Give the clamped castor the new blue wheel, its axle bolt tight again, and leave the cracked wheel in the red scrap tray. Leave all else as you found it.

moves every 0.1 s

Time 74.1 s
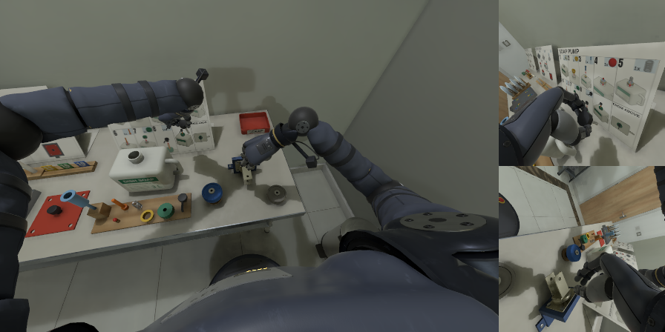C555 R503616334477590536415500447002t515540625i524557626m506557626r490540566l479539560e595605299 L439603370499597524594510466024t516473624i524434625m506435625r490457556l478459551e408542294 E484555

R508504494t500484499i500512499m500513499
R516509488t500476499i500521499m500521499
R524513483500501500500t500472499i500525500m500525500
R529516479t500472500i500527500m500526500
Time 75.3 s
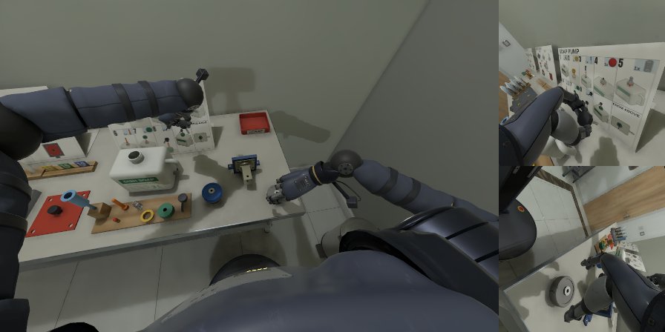C555 R531632314478590537414500449096t515492624i524603625m506602625r490540566l479539560e625589267 L439603370499597524594510466024t515473624i524434625m506435625r490457556l478459551e408542295 E484555

R500500500
R500500500499501500500
hold
R500500500500500500500
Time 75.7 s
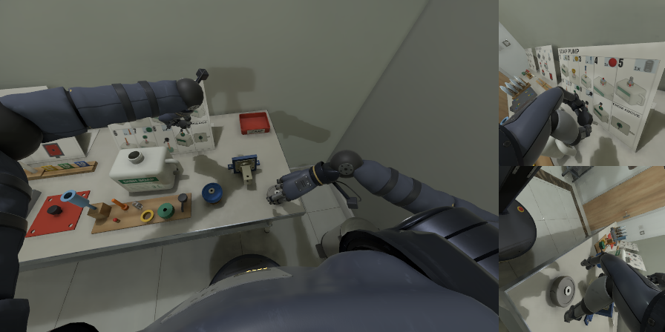C555 R531632314479591537413500450096t515492624i524603625m506602625r490540566l479539560e626588267 L439603370499597524594510466024t515473624i524434625m506435625r490457556l478459551e408542294 E484555

hold
hold
R498509503
R496518506
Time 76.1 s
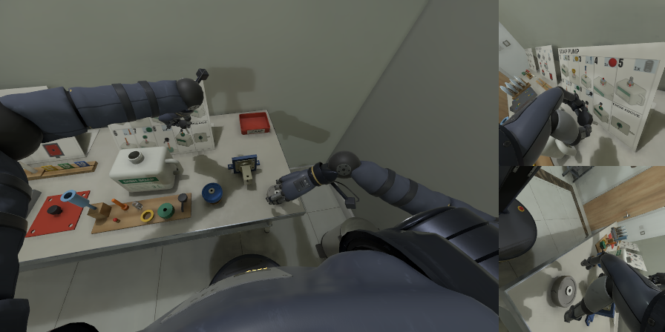C555 R531635315479591537414500450096t515492624i524603625m506602625r490540566l479539560e625590267 L439603370499597524594510466024t515473624i524434625m506435625r490457556l478459551e408542295 E484555

R495522509
R495522509
R496519508500500499500
R496515506
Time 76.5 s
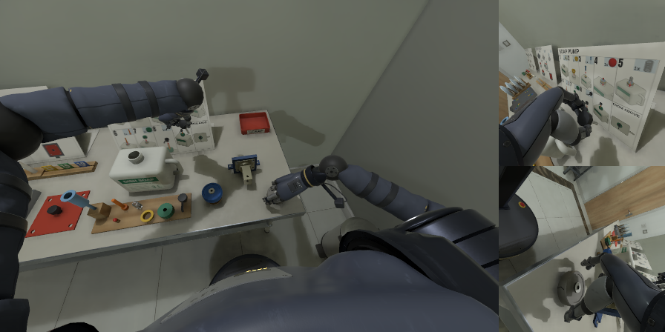C555 R529644319479591537414501450096t515492624i524603625m506602625r490540566l479539560e621596268 L439603370499597524594510466024t515473624i524434625m506435625r490457556l478459551e408542294 E484555

R497512505500500500500
R497511504
R498507502
hold
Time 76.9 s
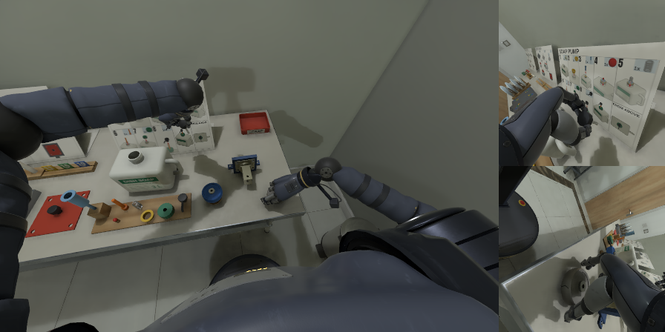C555 R528648320479591536414500450096t515492624i524603625m506602625r490540566l479539560e618600269 L439604370499597524594510466024t515473624i524434625m506435625r490457556l478459551e408542294 E484555

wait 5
Rt500506500i500497500m500494500
hold
Rt500505500i500497500
Rt500505500i500496500m500495500
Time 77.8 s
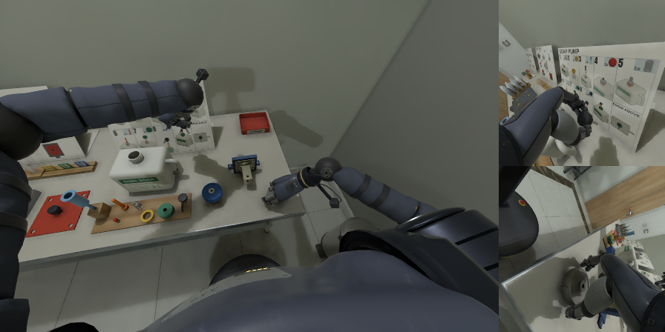C555 R528647320479591536414500450086t515498624i523599626m506597625r490540566l479539560e618599269 L439603370499597524594510466024t515473624i524434625m506435625r490457556l478459551e408542294 E484555

Rt500506500i500496500m500495500
Ri500496500m500495500
Rt500505500i500496500m500495500
Rt499500500i500496500m500495500
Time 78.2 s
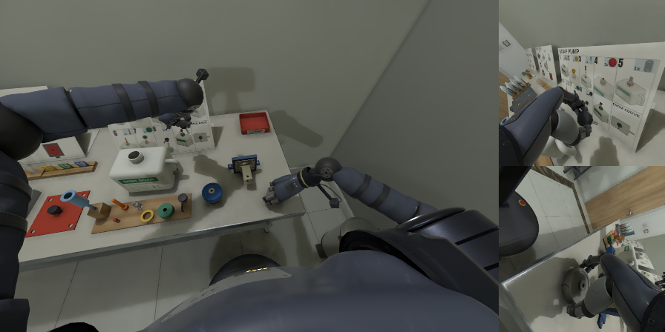C555 R528647320479591536414500450076t516503624i523595626m506592625r490540566l479539560e618599269 L439604370499597524594510466024t515473624i524434625m506435625r490457556l478459551e408542294 E484555

Ri500496500m500495500
Ri500496500m500500501
Ri500496500m500501500
Ri500496500
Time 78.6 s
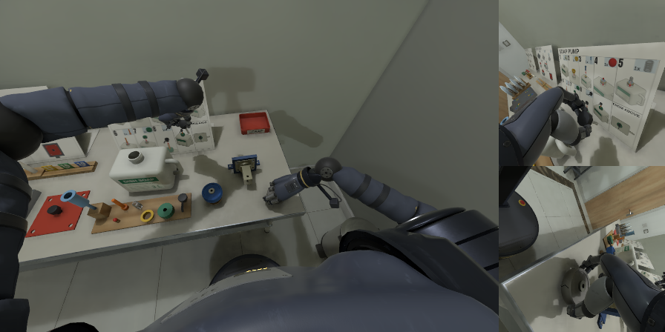C555 R528647320479591536414500450073t515502624i523589626m506590625r490540566l479539560e618599269 L439603370499597524594510466024t515473624i524434625m506435625r490457556l478459551e408542294 E484555

Ri500501500
Rt500506501i500499500m500498500r500500499l500501499
Rt501510501i500497500m500495500r500500497l500500498
Rt501513500i500495500m500494499l501500497
R500496500i500494500r500500497l501500497
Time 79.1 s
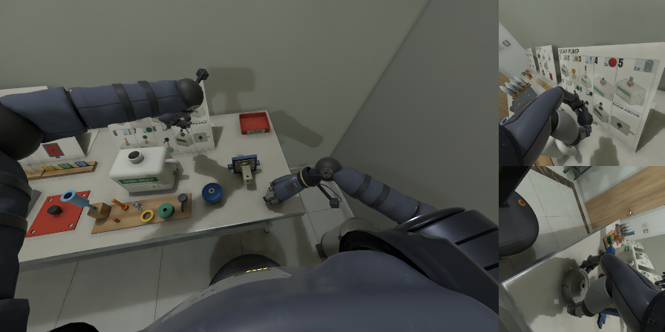C555 R528647320479591536414500450070t515504625i524589626m506589625r490540564l479539558e618599269 L439603370499597524594510466024t515473624i524434625m506435625r490457556l478459551e408542294 E484555

R500490500m500494500r500500497
R500482500t500511500m500494500r500500497l501500497
R500476499r500500497
R500474499r500500497l500500498
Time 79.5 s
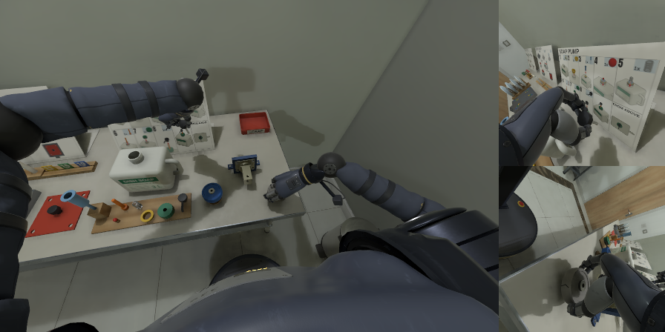C555 R528640320479591536414500450069t515504624i524589625m506588625r490540560l480539555e620597270 L439604370499597524594510466024t515473624i524434625m506435625r490457556l478459551e408542294 E484555

R500477500l500500498
R500484500r500501497e501498503
hold
Rl500501499
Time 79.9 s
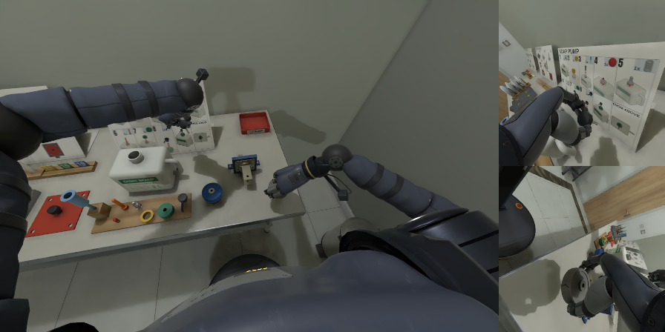C555 R528633320479591537414500450069t515504624i524589625m506588625r491541558l479539553e621595272 L439603370499597524594510466024t515473624i524434625m506435625r490457556l478459551e408542294 E484555

hold
Rr499501499l500501499
R500494500500499500500
R500483500500496500500
R500471503500493500500t499511500r500502499l500501499
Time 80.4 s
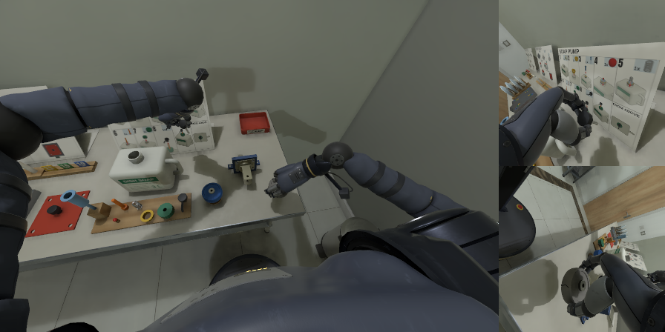C555 R528630320478591536415500447069t515504624i524589625m506588625r490542556l479540552e621594274 L439603370499597524594510466024t515473624i524434625m506435625r490457556l478459551e408542294 E484555

R499462507500491501500
R496464518
R493476534501502500500
R490488546501508500500
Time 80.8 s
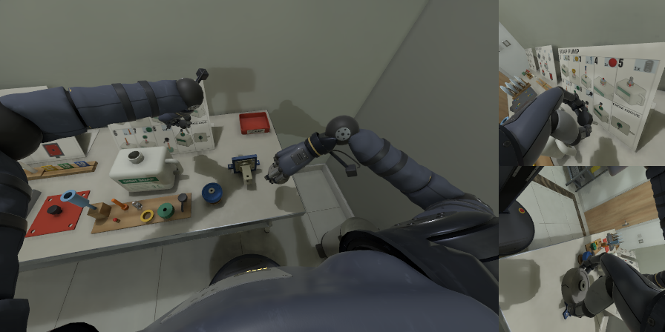C555 R527617326475590535419500441069t515504624i524588625m506588625r490543556l478541551e617593285 L439603370499597524594510466024t515473624i524434625m506435625r490457556l478459551e408542295 E484555

R489495550501511500500
R489498550501512500500
R489500549501513500500
R489500549501513501500
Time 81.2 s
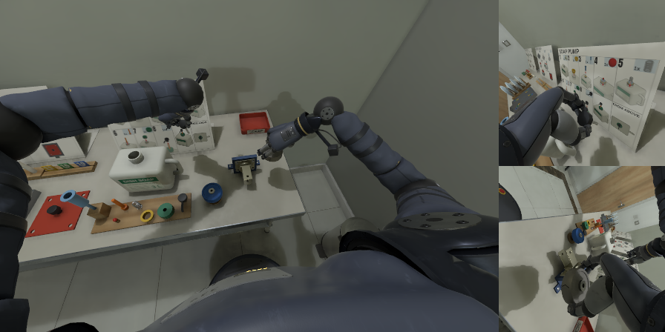C555 R522615348481590539411501455069t514504624i524588625m506588625r490543556l478541551e606597296 L439603370499597524594510466024t515473624i524434625m506435625r490457556l478459551e408542294 E484555

R489500550502513501500
R490501550502513500500
R489501550501513500500
R489500550501513500500
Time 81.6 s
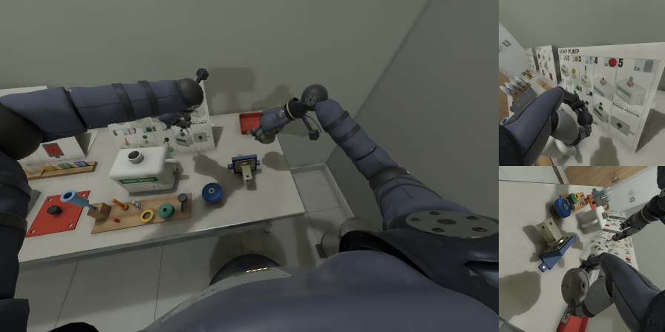C555 R517616372489590543403501475069t514504624i524588625m506588625r490544556l478541551e594598306 L439603370499597524594510466024t515473624i524434625m506435625r490457556l478459551e408542294 E484555

R489500550502513500500
R489500550502513501500
R489500550502513501500
R489500551502514500500t501511500i499494500l500501500 Lt500483495m500506498
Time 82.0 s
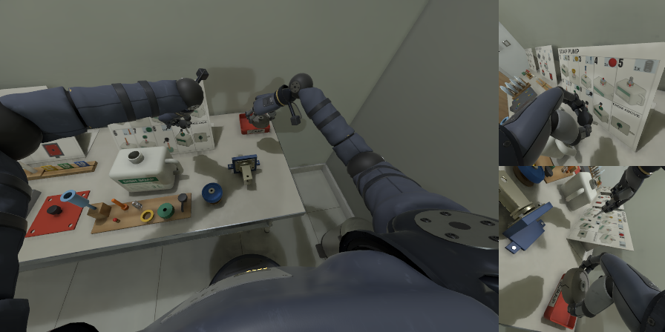C555 R513616392496589545400500491069t514504624i524588625m506588625r490544556l478541551e581595316 L439603370499597524594510466024t515473624i524434625m506435625r490457556l478459551e408542294 E484555

R489501551502514500500
R490504549503514500500
R490511546505515499500
R492519537507515499500
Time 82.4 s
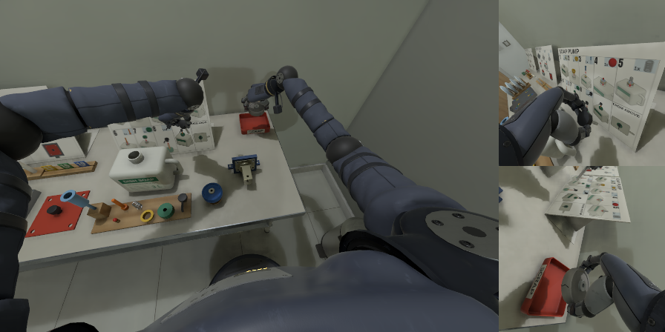C555 R509617413506588546401500512069t515504624i523588625m506588625r490544556l478542551e565589324 L439603370499597524594510466024t514473624i524434625m506434625r490457556l478459551e408542294 E484555

R494527523509514498500
R497529512509512498500
R499525505508509499500
R500517502505505499500
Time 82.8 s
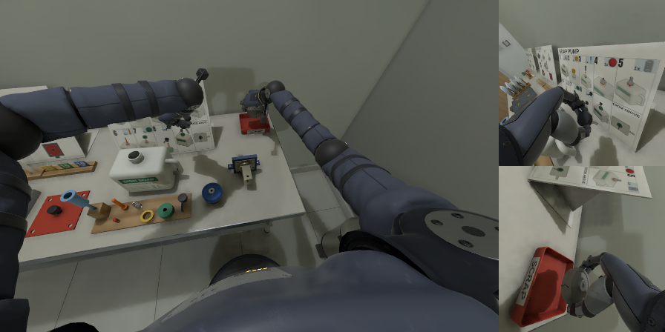C555 R507629423518582554405500532069t515504624i523588625m506588625r490544556l478542551e560593323 L439603370499597524594510466024t514473624i524434625m506434625r490457556l478459551e408542294 E484555

hold
hold
R500500499
Lt503484495
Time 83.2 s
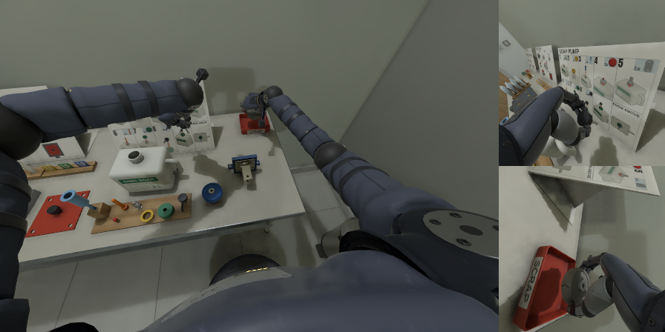C555 R506631423520581555406500533069t515504624i523588625m506588625r490544556l478542551e559594322 L439603370499597524594510466024t514473624i524434625m506434625r490457556l478459551e408542294 E484555

hold
R500500500
R500508500
R499516499
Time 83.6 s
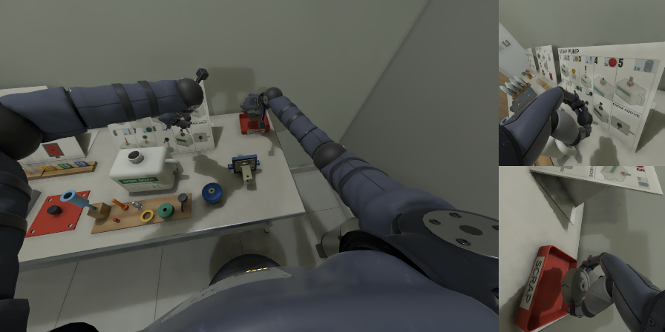C555 R506633424520581555406500533069t515504624i523588625m506588625r490544556l478542551e559594322 L439603370499597524594510466024t515473624i524434625m506434625r490457556l478459551e408542294 E484555

R499523499
R499525499
R499522499
R500517499
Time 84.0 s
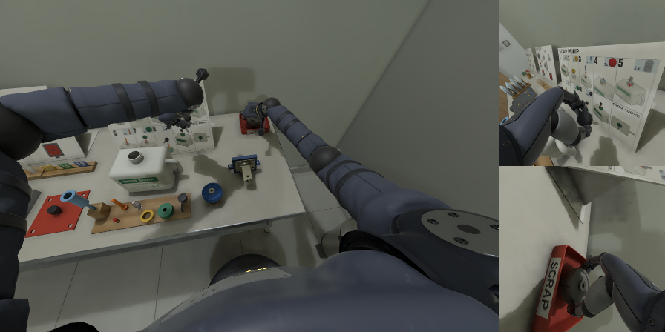C555 R506643423519581555406500533069t515504624i523588625m506588625r490544556l478542551e556596321 L439603370499597524594510466024t515473624i524434625m506434625r490457556l478459551e408542294 E484555

R500512499501501500500
R500509499t499511500
R500505500500500500500
hold
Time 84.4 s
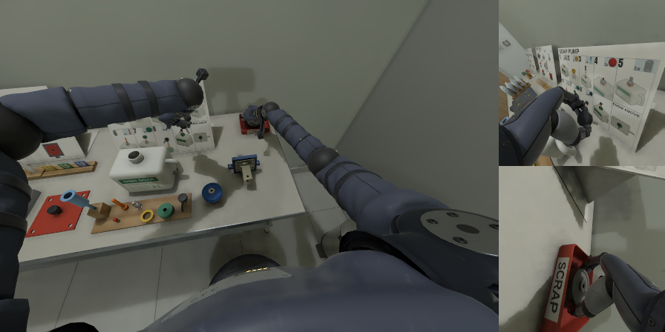C555 R506646423520581556406500534069t514504624i523588625m506588625r490544556l478542551e555597320 L439603370499597524594510466024t515473624i524434625m506434625r490457556l478459551e408542294 E484555

hold
R500500500500499500500t500508500i500496500m500496499
Rt500503500i500499500m500499500
Rt500499500i500501500m500501500
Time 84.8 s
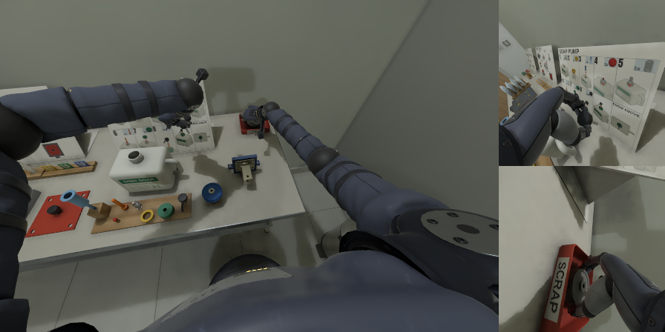C555 R506646423519581556406500533070t514503624i524588625m506589625r490544556l478542551e555597321 L439603370499597524594510466024t515473624i524434625m506434625r490457556l478459551e408542294 E484555

R500499500t500498500i500502500m500502500
R500498499t500497500i500503500m500503500
R500496499t500496500i500504500m500504500
R500489500t501489500i500512500m500512500r500498504l501498504
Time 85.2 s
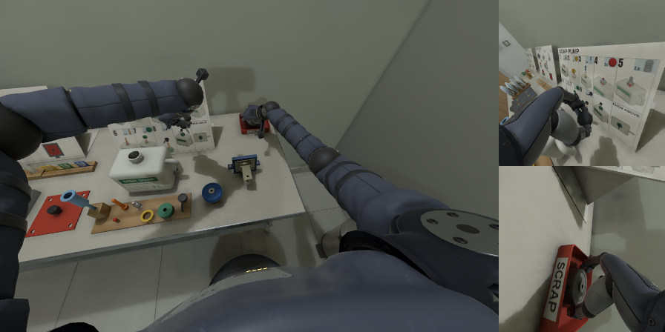C555 R506645423519581556406500533079t514499624i524593625m506593625r490544556l478542551e556597320 L439603370499597524594510466024t515473624i524434625m506434625r490457556l478459551e408542294 E484555

R500479500500501500500t501491500r500497506l500499503
R500467500498501500500r500499504l501498506
R501459500497500501500r500499505l500499503
R500453499494500502500r500499505l500500503
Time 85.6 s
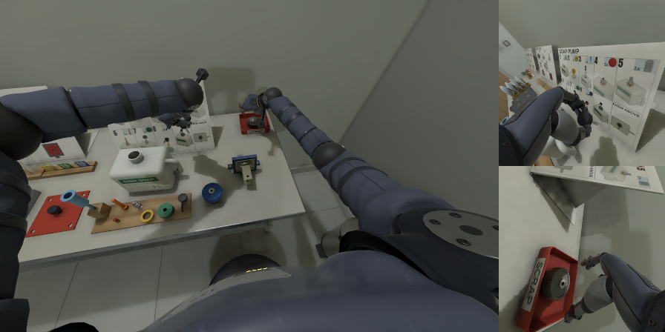C555 R506630423519583553406500534096t515491624i524602625m506602625r490541562l478540556e558594322 L439603370499597524594510466024t515473624i524434625m506434625r490457556l478459551e408542294 E484555

R498454495492499503500l500500502
R494461482493497503500
R490473467494495502500r500500501
R487486458496494501500l501500501
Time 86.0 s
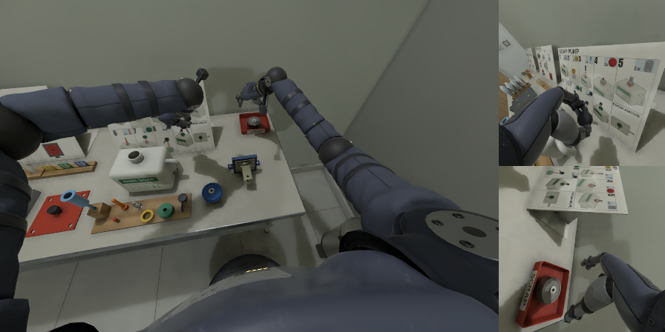C555 R503615413513588546404499529096t515491624i524602625m506602625r490540566l478540558e562591324 L439603370499597524594509466024t515473624i524434625m506434625r490457556l478459551e408542294 E484555

R485496455498493500500
R484502453499492500500
R483502453499492500500l500499501
R484502453498493500500
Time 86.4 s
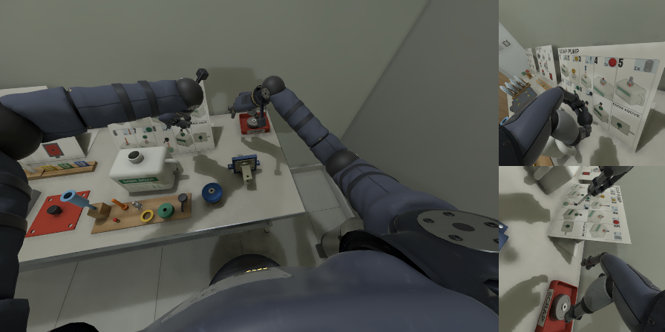C555 R497615395509588546402500519096t515491624i524602625m506602625r490540566l479539559e568598318 L439603370499597524594509466024t515473624i524434625m506434625r490457556l478459551e408542294 E484555

R484502453498493500500
R484502453499492500500
R484502453499492500500
R484502453499493500500
